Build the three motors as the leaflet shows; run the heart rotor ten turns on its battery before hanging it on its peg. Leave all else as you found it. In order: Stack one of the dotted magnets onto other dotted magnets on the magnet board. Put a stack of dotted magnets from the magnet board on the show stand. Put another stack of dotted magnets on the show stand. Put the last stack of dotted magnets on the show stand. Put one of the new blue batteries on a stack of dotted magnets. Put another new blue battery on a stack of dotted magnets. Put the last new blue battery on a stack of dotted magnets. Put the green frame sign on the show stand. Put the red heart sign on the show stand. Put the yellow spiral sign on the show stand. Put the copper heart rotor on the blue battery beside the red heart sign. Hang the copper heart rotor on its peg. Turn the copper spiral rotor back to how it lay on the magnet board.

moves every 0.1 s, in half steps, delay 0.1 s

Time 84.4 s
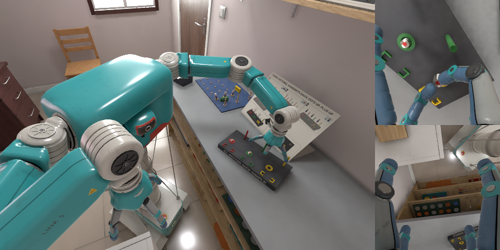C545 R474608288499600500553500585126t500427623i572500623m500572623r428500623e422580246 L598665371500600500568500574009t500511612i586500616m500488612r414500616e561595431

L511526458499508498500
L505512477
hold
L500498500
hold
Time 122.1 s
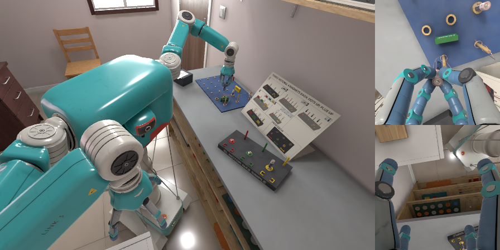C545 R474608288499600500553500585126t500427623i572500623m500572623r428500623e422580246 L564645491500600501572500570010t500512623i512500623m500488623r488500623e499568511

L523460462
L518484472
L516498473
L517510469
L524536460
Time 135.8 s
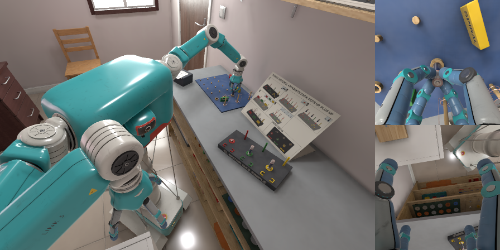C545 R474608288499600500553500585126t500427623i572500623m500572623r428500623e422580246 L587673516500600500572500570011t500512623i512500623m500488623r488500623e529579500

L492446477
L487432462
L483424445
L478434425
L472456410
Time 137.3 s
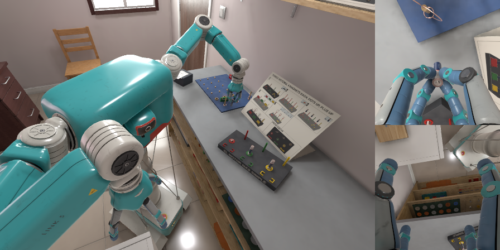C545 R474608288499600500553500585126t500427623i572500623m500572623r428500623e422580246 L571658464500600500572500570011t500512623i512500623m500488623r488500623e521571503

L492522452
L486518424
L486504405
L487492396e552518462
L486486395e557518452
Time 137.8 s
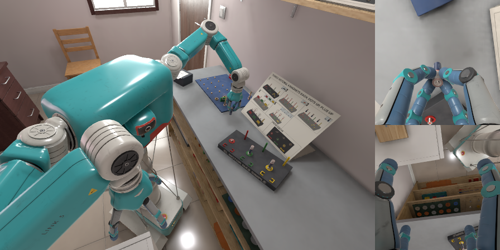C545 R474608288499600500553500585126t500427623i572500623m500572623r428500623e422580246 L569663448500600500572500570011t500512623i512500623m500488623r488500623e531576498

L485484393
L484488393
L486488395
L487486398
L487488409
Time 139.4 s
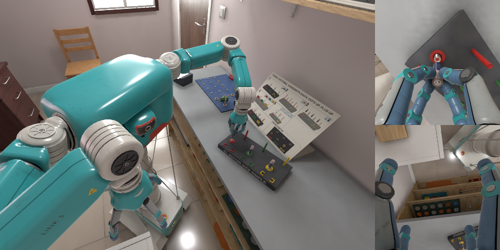C545 R474608288499600500553500585126t500427623i572500623m500572623r428500623e422580246 L564660402500600500572500570011t500512623i512500623m500488623r488500623e554585470

L499506503
hold
hold
L497500499
L497504499
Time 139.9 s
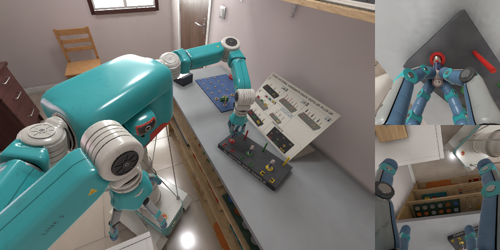C545 R474608288499600500553500585126t500427623i572500623m500572623r428500623e422580246 L564662402500600500572500570011t500512623i512500623m500488623r488500623e554586470

L498510501t500496497i493501496m500505498r506501497
L498512501
L500512500
L500510500
hold
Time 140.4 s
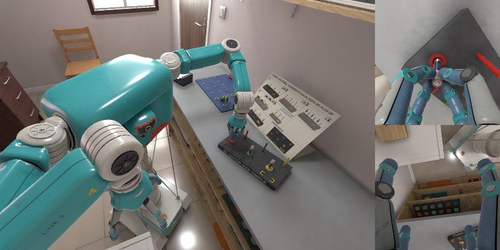C545 R474608288499600500553500585126t500427623i572500623m500572623r428500623e422580246 L564665402500600500572500570011t500512622i512500623m500488623r488500623e555587469

L499500503
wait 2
Lt500497499i495501498m500504498r505501498
Lt500499499i498500499m500501499r502500499
Lt500501500i501500500m500499500r499500500
Lt500502500i502500500m500498500r498500500
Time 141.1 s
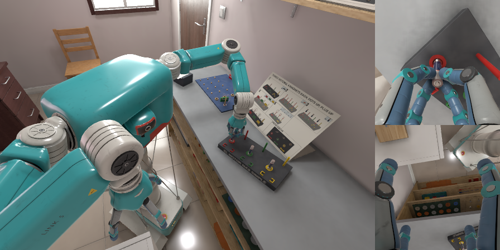C545 R474608288499600500553500585126t500427623i572500623m500572623r428500623e422580246 L564666402500600500572500570011t500512622i512500623m500488623r488500623e555588469

Lt500503500i503500500m500497500r496500500
Lt500504500i504500500m500496500r496500500
Lt500503500i504500500m500495500r496500500
Lr497500500
L498494501t500502501i503500500
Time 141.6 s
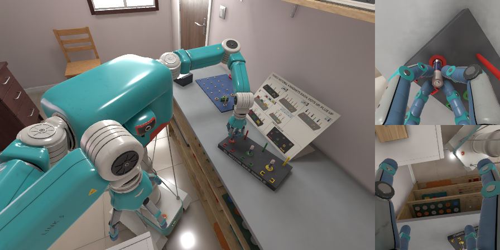C545 R474608288499600500553500585126t500427623i572500623m500572623r428500623e422580246 L564666402500600500572500570020t500517622i516500623m500483623r483500623e555588469

L498478501
L500458500t500505501i505500500m500495500r495500500
L500442506500502500500t500506500i506500500m500495500r494500500
L498436518500508500500t500505500
L500454547499520496500
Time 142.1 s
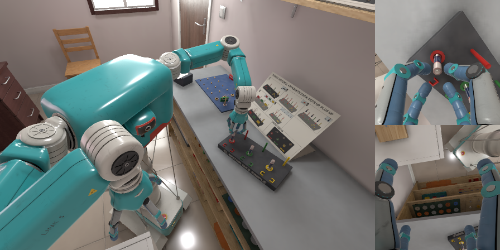C545 R474608288499600500553500585126t500427623i572500623m500572623r428500623e422580246 L564657403500600500573500569031t500522623i522500623m500478623r478500623e554584471

L501482574498530494500
L499496587498534494500
L499498587498534494500
L501496587500534494500
L501496587500536494500
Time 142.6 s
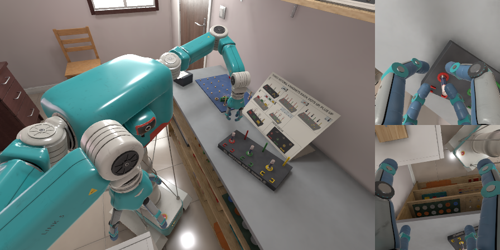C545 R474608288499600500553500585126t500427623i572500623m500572623r428500623e422580246 L564653424505600498589496545034t500524623i524500623m500477623r476500623e542578488

L499498587500536494500
L499498587500534494500
L502498589502534493500
L501498587502536493500e430478535
L499498587501536491500
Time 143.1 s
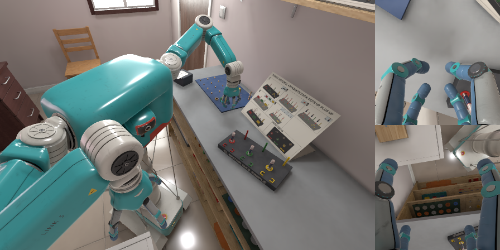C545 R474608288499600500553500585126t500427623i572500623m500572623r428500623e422580246 L564653448510599496599490513034t500524623i524500623m500477623r476500623e523570502

L499496587501536491500
L500496589504534492500
L501498587504534492500
L501498587504536492500
L499498587503536490500e449496512
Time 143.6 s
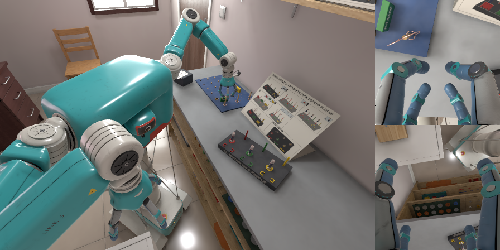C545 R474608288499600500553500585126t500427623i572500623m500572623r428500623e422580246 L564653471516599493597483480034t500524623i524500623m500477623r476500623e505565508

L499498587503536490500
L499498587506534492500
L501506587506534492500
L501520580506534492500
L500548555504522494500
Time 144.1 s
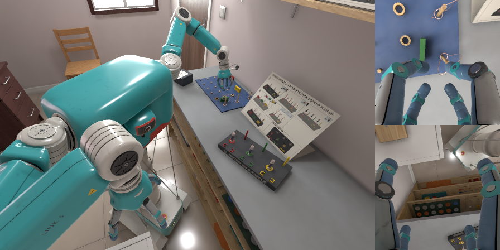C545 R474608288499600500553500585126t500427623i572500623m500572623r428500623e422580246 L564654495521597490583477450034t500524623i524500623m500477623r476500623e493564510

L499570526501510497500e530518502
L498562507e532520501
L500540500
L498518501502500499500
hold
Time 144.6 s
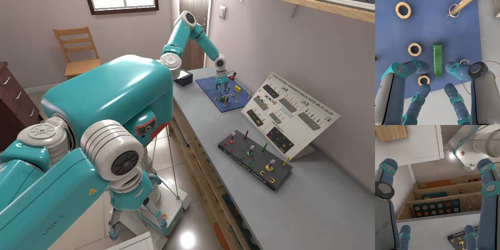C545 R474608288499600500553500585126t500427623i572500623m500572623r428500623e422580246 L564669500522597490579476444034t500524623i524500623m500477623r476500623e499568511

hold
hold
L501512497
L504528494
L506534494
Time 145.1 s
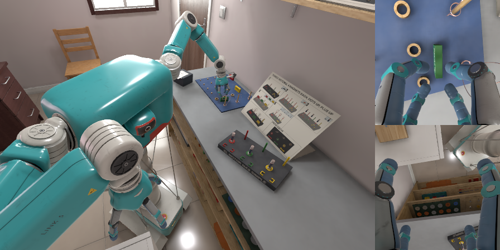C545 R474608288500600500553500585126t500427623i572500623m500572623r428500623e422580246 L564671500522597490579476444034t500524623i524500623m500477623r476500623e501568511

L507530495
L505526496
L506522498
L504512499
hold
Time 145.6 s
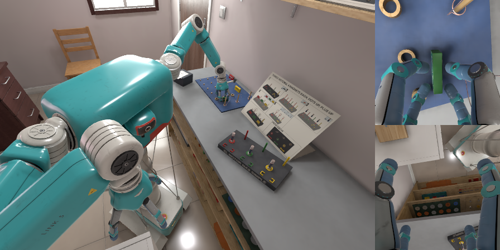C545 R474608288499600500553500585126t500427623i572500623m500572623r428500623e422580246 L566679499522597490579476444034t500524623i524500623m500477623r476500623e509571509

hold
Lt500496500i496500500m500504500r504500500
Lt500495500m500505500r505500500
Li496500500
Lt500495500i495500500m500505500r505500500
Lt500495500m500505500r505500500
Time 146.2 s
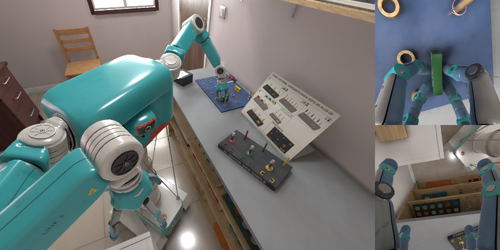C545 R474608288499600500553500585126t500427623i572500623m500572623r428500623e422580246 L566679499522597490579476444026t500519623i521500623m500480623r480500623e510571509

Lt500495500i495500500m500505500r505500500
Lt500495500i495500500m500505500r505500500
Lt500498499i497500499m500503499r503500499
Lt500495497i493500496m500508496r508500496
Li492500495m500509494r509500495
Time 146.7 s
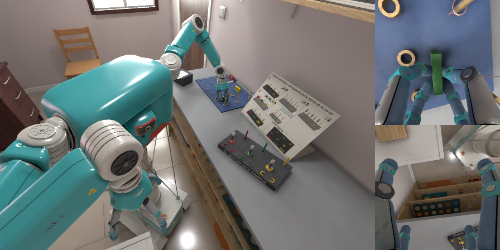C545 R474608288499600500553500585126t500427623i572500623m500572623r428500623e422580246 L566679499522597490579476444018t500515624i517500624m500484624r484500624e510571509

Lm500509495r508500496
Li493500497m500508496
Li494500498r507500497
hold
hold
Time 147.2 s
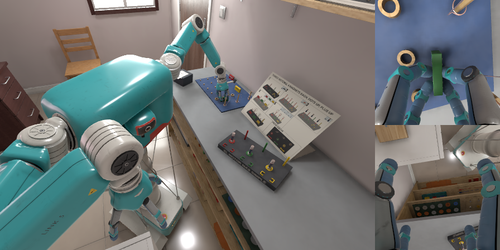C545 R474608288499600500553500585126t500427623i572500623m500572623r428500623e422580246 L566679499522597490579476444017t500515623i516500622m500485623r485500623e510571509

L496482501
L491466503
L487450505
L487436505
L491420505
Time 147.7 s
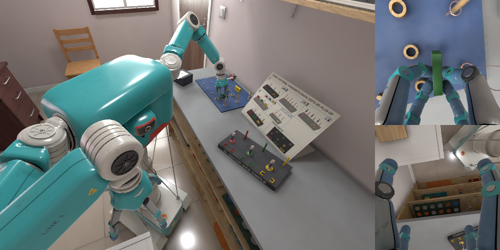C545 R474608288499600500553500585126t500427623i572500623m500572623r428500623e422580246 L564671499523597490579476444017t500515623i516500623m500485623r485500623e504569510

L497408499
L507408478501504502500
L520420455504510505500
L533452427507516508500
L541484407508522510500e569514492
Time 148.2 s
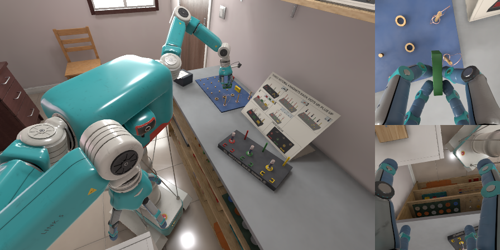C545 R474608288499600500553500585126t500427623i572500623m500572623r428500623e422580246 L567649493520598492576479439017t500515623i516500623m500485623r485500623e493563510

L545498399508524512500e586524486
L544498397508526512500
L542500398508524512500
L544498397508524510500
L542504398506524511500
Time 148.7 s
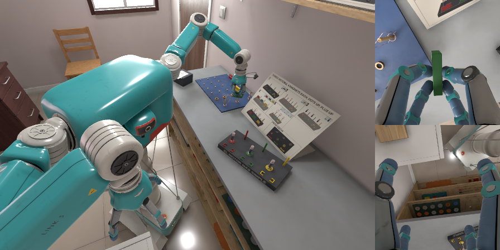C545 R474608288500600500553500585126t500427623i572500623m500572623r428500623e422580246 L579648465507600497562493422017t500515623i516500623m500485623r485500623e516569505

L539516406506524511500
L528550435505516507500
L513574464501508502500
L498540465498508501500
L490484448496512499500e517496481
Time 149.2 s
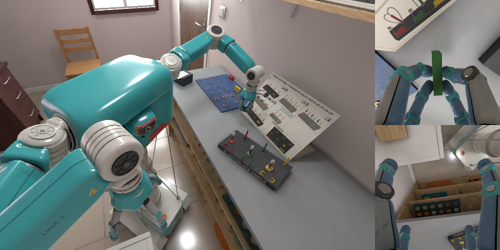C545 R474608288499600500553500585126t500427623i572500623m500572623r428500623e422580246 L586660447500600500549500413017t500515623i516500623m500485623r485500623e537578493

L486442435496516499500
L485424429496516499500
L486436418496518499500
L484454406496522499500
L480474397496524499500
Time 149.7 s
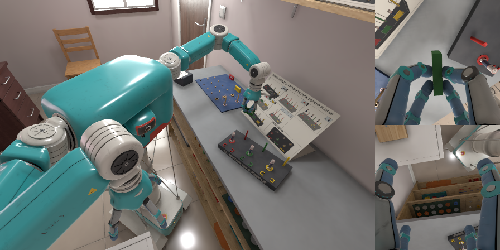C545 R474608288499600500553500585126t500427623i572500623m500572623r428500623e422580246 L583646427500600496534496406017t500515623i516500623m500485623r485500623e542577487

L482490394494524500500
L481498392494524500500
L481502392495524498500e539512429
L480516397495524498500e534514429
L481532403493524498500e531522425
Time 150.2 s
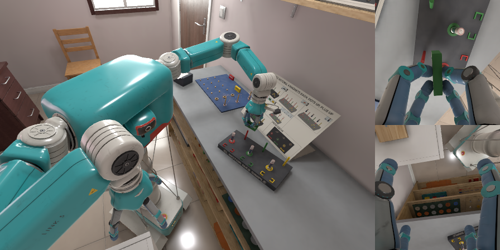C545 R474608288499600500553500585126t500427623i572500623m500572623r428500623e422580246 L579645397500600492511492401017t500515623i516500623m500485623r485500623e553580470

L484552412493520498500
L486570424495518498500
L486578437497514497500m500507497
L489574451497512497500
L492556467497508497500
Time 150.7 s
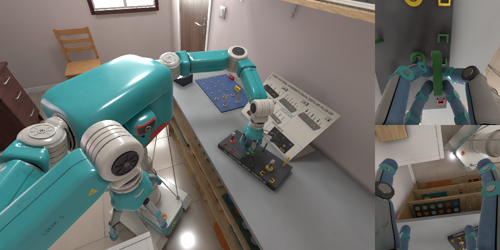C545 R474608288499600500553500585126t500427623i572500623m500572623r428500623e422580246 L575662375499599488494488401017t500515623i516500623m500485623r485500623e560589451

L495534480497504499500
L497514491
L497502499
hold
hold
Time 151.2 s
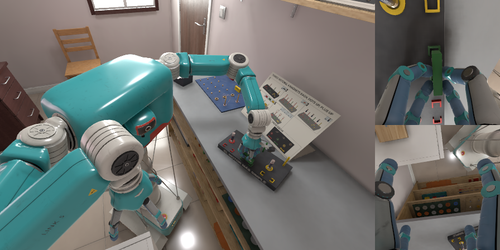C545 R474608288499600500553500585126t500427623i572500623m500572623r428500623e422580246 L574669371500599486491486401017t500515623i516500623m500485623r485500623e561595445

hold
hold
L498500501499500498500
L499504503499500496500
L499508503
L500508500
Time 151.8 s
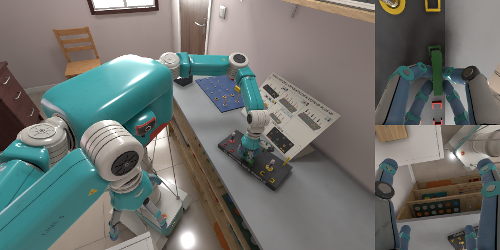C545 R474608288499600500553500585126t500427623i572500623m500572623r428500623e422580246 L574670371501599486491486401017t500515623i516500623m500485623r485500623e561595446

L501504497
L501500497
L498502501494500494500
L495504504488500489500
L496504506488500489500
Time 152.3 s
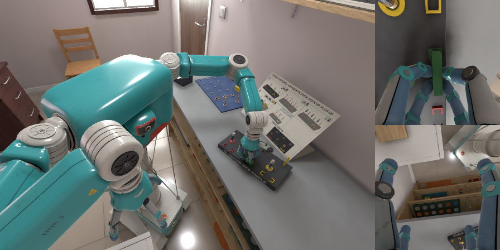C545 R474608288499600500553500585126t500427623i572500623m500572623r428500623e422580246 L575672371504598483490483402017t500515623i516500623m500485623r485500623e561597446

L498504505490500491500
L497502503
L499498503497500499500
L498498501
hold
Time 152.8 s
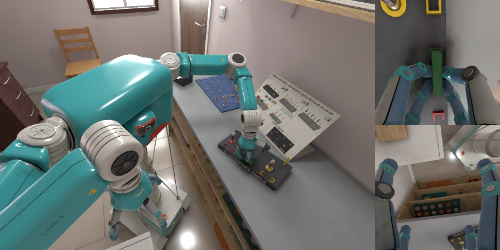C545 R474608288499600500553500585126t500427623i572500623m500572623r428500623e422580246 L574673372509597477489478403017t500515623i516500623m500485623r485500623e560597451

L498498501
hold
Lt500497499i497500499m500503499r503500499
Lt500499500i499500500m500501500r501500500
Lt500502500i502500500m500498500r498500500
Lt500503500i503500500m500497500r497500500
Lt500504500i504500500m500496500r496500500
Lt500506500i506500500m500494500r494500500
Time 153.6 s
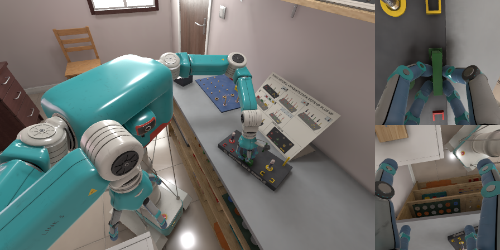C545 R474608288499600500553500585126t500427623i572500623m500572623r428500623e422580246 L574673372509597477489478403020t500516623i518500623m500483623r483500623e560597451

Li504500500
Lm500497500
hold
hold
L498488501
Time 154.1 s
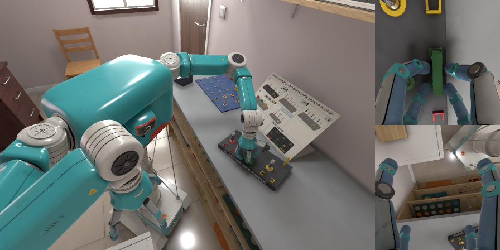C545 R474608288499600500553500585126t500427623i572500623m500572623r428500623e422580246 L574673371509597477489478403032t500522623i523500623m500478623r478500623e560597451

L498472501
L500452500
L500434500
L498424501
L498420501e496454506
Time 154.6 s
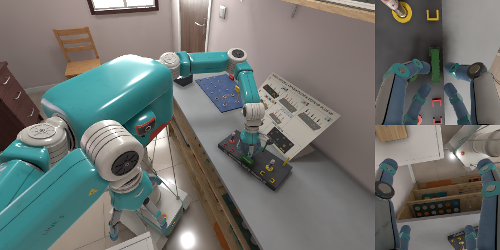C545 R474608288499600500553500585126t500427623i572500623m500572623r428500623e422580246 L574662371509597477489478403032t500522623i523500623m500478623r478500623e560592452

L501430502
L498448501
L498468501
hold
hold
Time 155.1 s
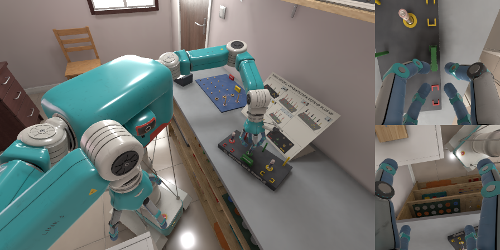C545 R474608288499600500553500585126t500427623i572500623m500572623r428500623e422580246 L574649372509597477489478403032t500522623i523500623m500478623r478500623e559584454

hold
B500500498
B498500491
B496500479
R494496502 B495500468
L497494499 B493499459
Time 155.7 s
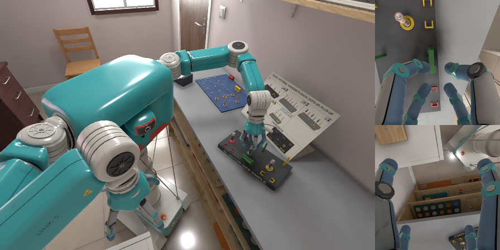C545 R471608288499600500555500583126t500427623i572500623m500572623r428500623e418580247 L573649369509597477487478403032t500522623i523500623m500478623r478500623e560584451

B492498451
L499498498 B490496442
R497498499 B489495433
B488493424
R498498501 B487492417
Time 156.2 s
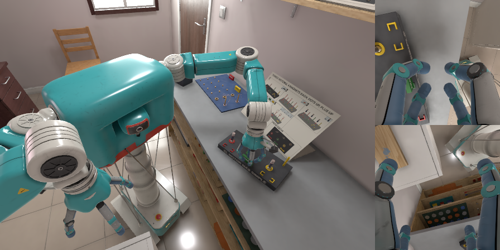C545 R451608288499600500569500572126t500427623i572500623m500572623r428500623e391580257 L565649349504597475470478407032t500522623i523500623m500478623r478500623e567584433

L499498498 B486490410
R498498501 B486488406
B485486405
B484483405
B484480407
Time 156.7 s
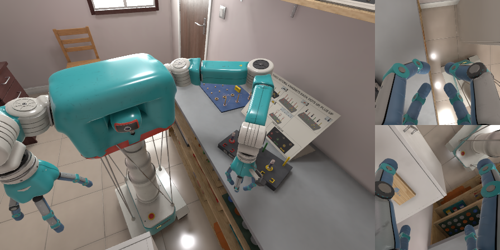C545 R421608293500600501586500551126t500427623i572500623m500572623r428500623e355580279 L548648321498597475447478418032t500522623i523500623m500478623r478500623e572584401

B484478408
L498498501 B485476411
B486474416
B488471425
R500498500 L503498501 B491470432
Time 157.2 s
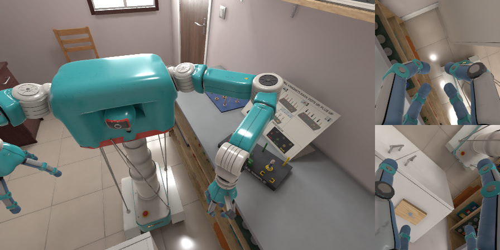C545 R397608304500600501596500529126t500427623i572500623m500572623r428500623e330580306 L526648302492597476429478433032t500522623i523500623m500478623r478500623e569584374

B493468442
B496466457
B499465467
R501496502
R502498499 L503498501
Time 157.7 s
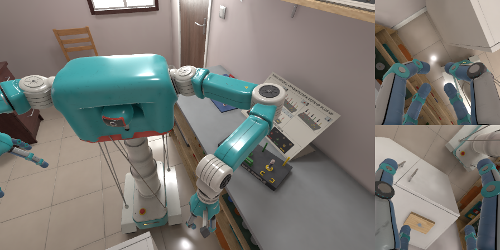C545 R384608313500600500599500517126t500427623i572500623m500572623r428500623e318580324 L513648293489597478420478444032t500522623i523500623m500478623r478500623e565584359

hold
hold
hold
L501498502
hold
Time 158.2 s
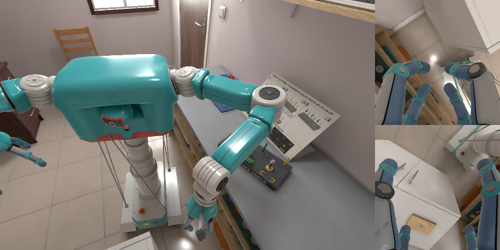C545 R383608314500600501599500515126t500427623i572500623m500572623r428500623e317580326 L512649292488597478419478445032t500522623i523500623m500478623r478500623e564584357

hold
B500500500
B497500501
B492499510
B483499515
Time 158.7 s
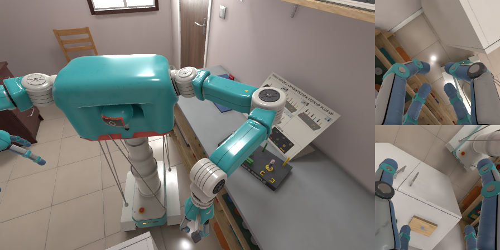C545 R382608316500600501599500513126t500427623i572500623m500572623r428500623e316580329 L510649293488597478419478446032t500522623i523500623m500478623r478500623e564584357

B471501505
B461502506
B452502511
B445502518
B439501524
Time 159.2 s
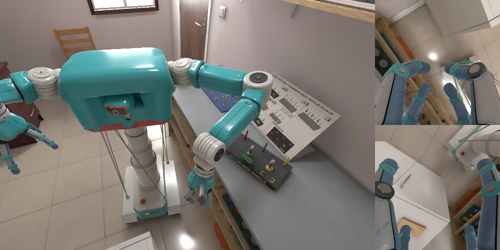C545 R383608331500600501598500519126t500427623i572500623m500572623r428500623e317580341 L513648315489597477422478442032t500522623i523500623m500478623r478500623e563584382

R499496504 L499496504 B436501527
B434502528
B435502530
B437502533
L501496502 B442503532
